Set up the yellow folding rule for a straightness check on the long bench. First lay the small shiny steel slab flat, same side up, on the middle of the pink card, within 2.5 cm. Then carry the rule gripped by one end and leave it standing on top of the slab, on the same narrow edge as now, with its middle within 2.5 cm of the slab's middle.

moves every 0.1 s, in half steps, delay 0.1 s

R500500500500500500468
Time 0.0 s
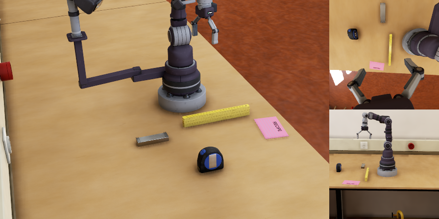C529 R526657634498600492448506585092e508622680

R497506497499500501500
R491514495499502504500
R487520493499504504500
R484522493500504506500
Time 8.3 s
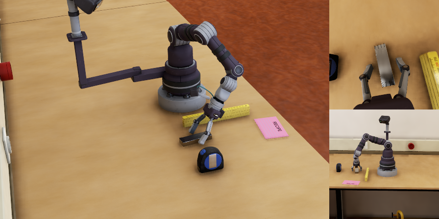C529 R518728613446582479463500593060e527654639

R500500500500500500460
R500500500500500500460
R500500500500500500460
R500500500500500500460
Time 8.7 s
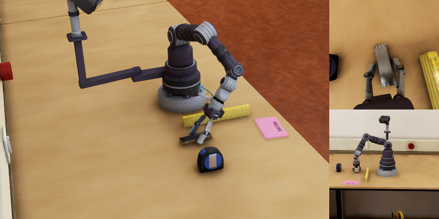C529 R518728613446582479463500593040e527654639

hold
hold
hold
hold
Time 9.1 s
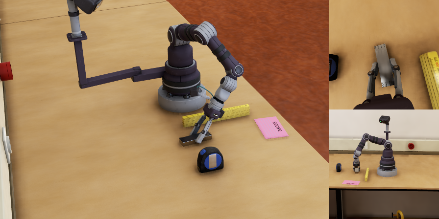C529 R518728613446582479463500593030e527654639

R509472503500494500500
R521448506500486500500
R554442512500474500500e514462526
R587454521500464500500
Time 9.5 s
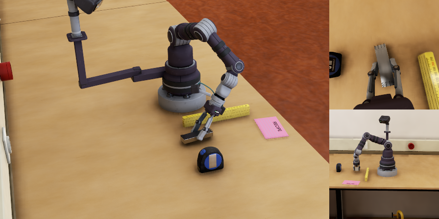C529 R519724614447582477459500591029e527650640

R611474528500458500500
R620488530500456500500
R624496531500456500500e571514556
R624500531500456500500e570520563
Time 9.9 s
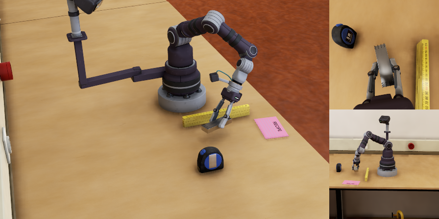C529 R537718618454582464438500579029e535648647

R625500530500454500500
R625500530500454500500
R624504529500456500500
R617510527499458499500
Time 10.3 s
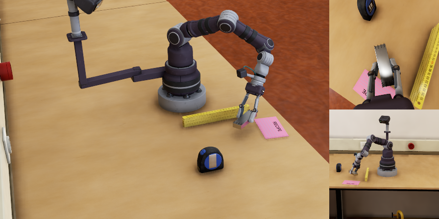C529 R560718624466582453419499559029e547653658

R590522521499466499500
R560532515499474499500
R530526506500484500500
hold
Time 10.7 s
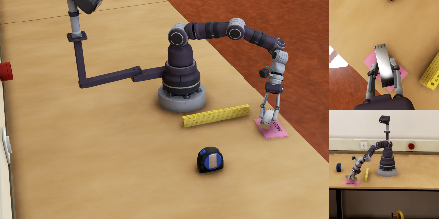C529 R577722628477581447408500540029e554664668

R504502498
hold
hold
R499508501
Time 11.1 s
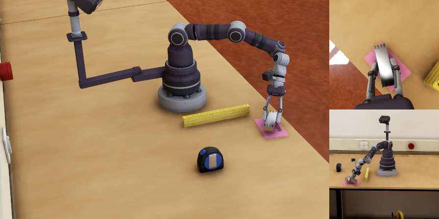C529 R578724628478582446407499537029e554666669

R499516501
R499522501
R500520500500500500522
R500514500
